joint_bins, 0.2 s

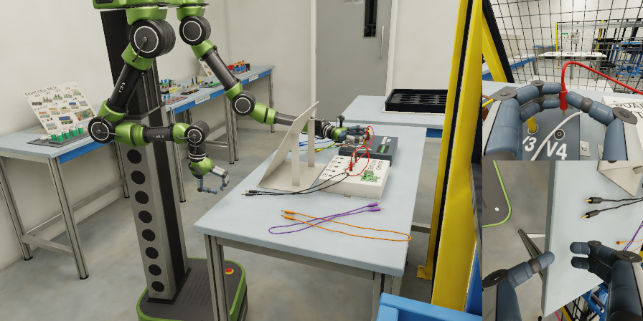R joints -1 -43 135 0 -99 2, 256 -218 896, 54 0 -84, 84 -1 54, 21, tips 0 -20 130, 12 18 131, -12 18 130. L joints 4 25 51 95 -48 -17, 809 173 983, 100 -7 -4, -8 -99 -10, 5, tips 0 12 127, 12 -10 130, -12 -9 130. Torso joints 704. Base. Camera 629 -1438 1505, -21 91 -36, 98 20 -7

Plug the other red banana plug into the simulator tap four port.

128 128 128 128 128 128 42 128 128 128 128 128 128 128 128 128 128 130 120 135 128 119 0 128 128 128 128 128 128 128 128 128 128 128 128 128
